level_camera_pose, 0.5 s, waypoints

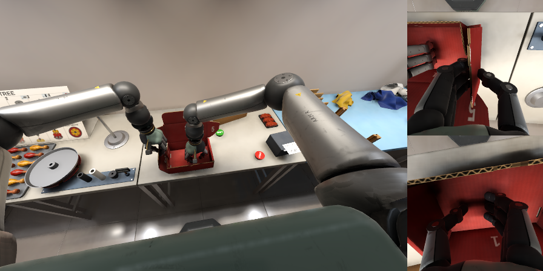R -39 646 361, -1 100 0, -100 -1 -9, 31, tips 0 -23 145, 23 26 147, 0 26 147, -23 24 147. L -211 555 350, 6 100 1, -100 6 -8, 0, tips 0 12 144, 23 -5 146, 0 -3 146, -23 -2 145. Base. Head -9 52. Camera 667, 0 79 62, 100 0 0
R490662340499600500400499491031t500500500i500500500m500500500r500500500 L447639337506600501400506492000t500500500i500500500m500500500r500500500 B500500500 E500500

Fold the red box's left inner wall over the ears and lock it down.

R491664341499600500400499492036t500497501i500501501m500500501r500499500 L452637337498600500400498492000t500494498i500504498m500504498r500502499 E501500
